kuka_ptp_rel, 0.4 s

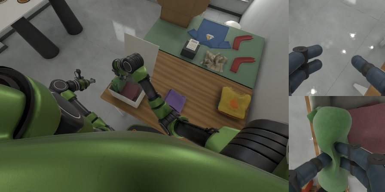R joints -46 18 106 20 -75 159, 437 216 190, 7 19 -98, -32 -92 -20, 3, tips 0 -14 144, 12 5 147, -12 7 146. L joints 55 -10 124 50 -104 46, 409 458 135, 63 27 -73, 22 -96 -17, 40, tips 0 29 146, 12 -28 146, -12 -28 147. Torso joints 621. Base. Camera 88 10 821, 35 5 -93, 15 -99 0

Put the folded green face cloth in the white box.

R: PTP_REL {A1 1.35, A2 -4.43, A3 1.68, A4 2.34, A5 4.05, A6 -2.34}
R: GRIP(0.3)
L: GRIP(40.0)
